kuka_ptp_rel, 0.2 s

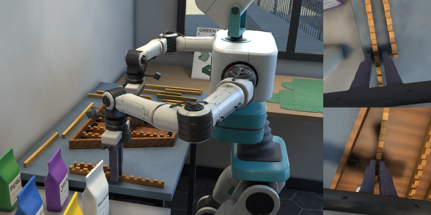R joints 85 19 -87 96 -95 92 -100, 433 -34 877, 0 0 -100, 5 100 0, 9. L joints 90 73 -94 111 -92 86 -146, 408 360 870, 1 0 -100, -9 -100 0, 26. Torso joints 329. Base. Camera 91 1547 1617, 14 -91 -39, -99 -16 2

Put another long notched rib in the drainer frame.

R: GRIP(24.3)
L: GRIP(0.2)
